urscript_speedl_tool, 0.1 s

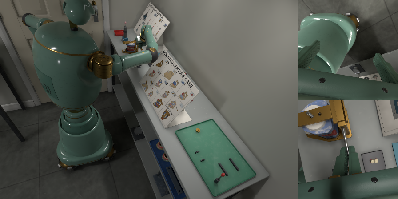R 18 804 1343, -17 88 43, 93 0 37, 5. L -592 1094 1179, 14 96 -23, 45 15 88, 110. Base. Camera 1744, 8 72 68, 99 -11 0

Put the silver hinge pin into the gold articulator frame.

speedl(in_tool([0.009, 0.001, 0.010, 0.00, 0.00, 0.00]), a=5) # right
rq_move(255) # right
speedl(in_tool([0.000, 0.000, 0.000, 0.00, 0.00, 0.00]), a=5) # left
rq_move(0) # left
set_base([0.000, 0.000, 0.00])
